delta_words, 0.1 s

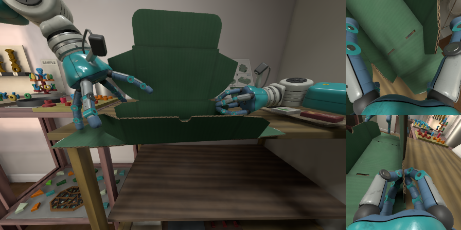R 139 75 342, -98 18 0, 9 49 86, 1, tips 0 -7 122, 7 0 123, 0 7 122, -7 0 123. L -130 71 258, 43 90 9, 15 2 -99, 126, tips 0 91 111, 90 0 112, 0 -90 112, -89 0 112. Base. Head 0 17. Camera 124, 0 30 96, 100 0 0

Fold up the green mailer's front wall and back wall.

R left 1 down 4 near 3 tipaway 4 tipleft 1 close 1t498528476i461496458m496468473r541498441 L left 4 down 6 near 5 ccw 2 tipleft 4t500500500i501500499m500499499r499500499 B500500500
